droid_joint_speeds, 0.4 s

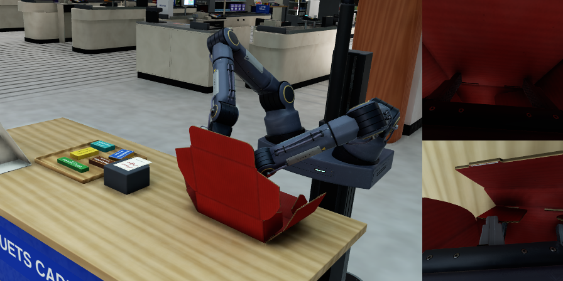R joints 6 46 19 94 -67 40 -31, 580 -157 97, 36 -3 -93, -93 8 -36, 0. L joints 5 76 36 76 -33 37 -62, 524 -106 18, -5 -58 -81, 100 -9 0, 110. Torso joints 531. Base. Camera 1685 635 702, -77 -54 -32, -59 81 5

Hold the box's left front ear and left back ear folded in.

[-0.05, -0.05, -0.10, 0.26, -0.28, -0.17, 0.36, 1.00, 0.04, -0.10, 0.00, 0.08, 0.01, 0.02, 0.01, 0.00, 0.001, 0.000, 0.000, 0.000]
